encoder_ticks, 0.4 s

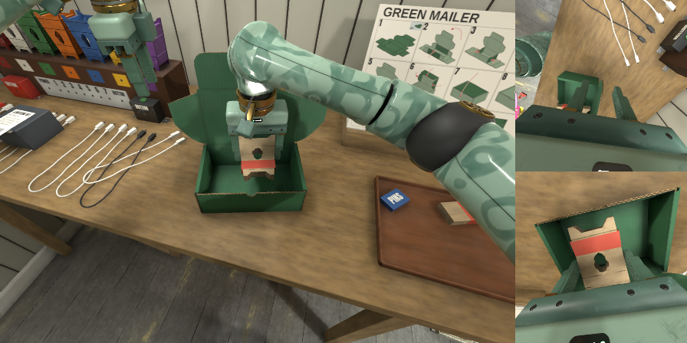R joints 90 7 -75 77 124 -128 111, 521 0 117, -1 -1 -100, -4 100 -1, 78. L joints 108 30 -76 69 146 -141 7, 582 217 251, 0 -1 -100, 100 3 0, 44. Torso joints 295. Base. Head 0 49. Camera 162 0 467, 66 0 -75, 0 -100 0
3077,2123,1196,2920,3459,590,3314,78,3272,2387,1184,2838,3706,441,2130,44,295,0,0,2048,2047,2603

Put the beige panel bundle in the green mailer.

3076,2022,1200,2817,3416,614,3294,70,3272,2387,1184,2838,3707,441,2130,44,294,0,0,2048,2047,2603
